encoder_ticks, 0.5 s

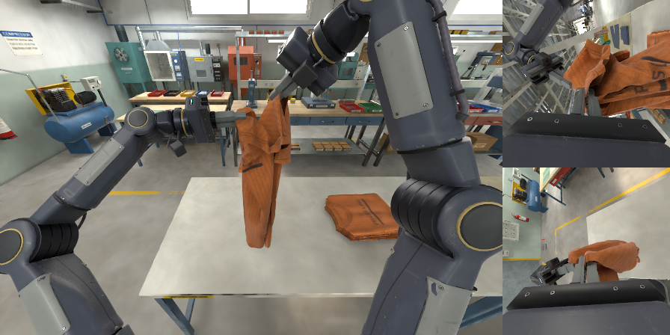R joints -12 29 65 30 -48 99 -133, 486 -58 1517, 50 51 -70, 1 -81 -58, 3. L joints 39 47 102 77 -6 47 -159, 480 26 1466, 15 -99 3, 39 3 -92, 5. Torso joints 579. Base. Head 0 35. Camera 61 1 1610, 82 0 -58, 0 -100 0
1910,2375,2790,2393,1497,3179,539,3,2492,2585,3213,2928,1976,2582,244,5,579,0,0,2048,2048,2447

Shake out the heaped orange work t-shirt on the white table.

1910,2374,2790,2393,1497,3178,539,0,2492,2585,3213,2928,1976,2581,244,0,579,0,0,2048,2048,2447
